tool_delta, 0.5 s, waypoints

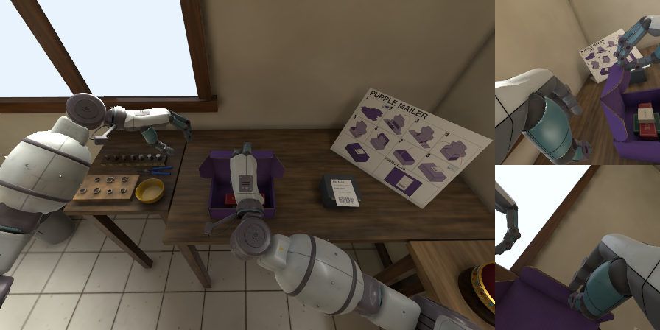R -16 475 445, 0 46 89, 0 -89 46, 3, tips 22 45 152, 29 68 155, 6 68 154. L -226 486 521, 39 92 7, -79 37 -49, 50, tips 21 -23 153, 30 -93 155, 6 -93 154. Base. Head 0 49. Camera 727, 0 75 66, 100 0 0

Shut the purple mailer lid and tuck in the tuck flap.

R471523481552511487539t500479501i501521500m500521501 L501500500500500500501t500499500i500500500 B500500500
